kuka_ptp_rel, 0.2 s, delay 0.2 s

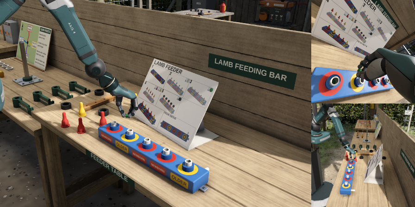R joints 12 39 117 -13 0, 585 -99 134, 0 0 -100, 98 -22 0, 7, tips 15 36 125, 24 59 126, 6 56 126. Torso joints 768. Base. Camera 168 -1169 698, 42 81 -41, 89 -45 1

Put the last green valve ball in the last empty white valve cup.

PTP_REL {A1 0.93, A2 2.45, A3 -0.87, A4 -1.75, A5 -0.18}
GRIP(0.0)
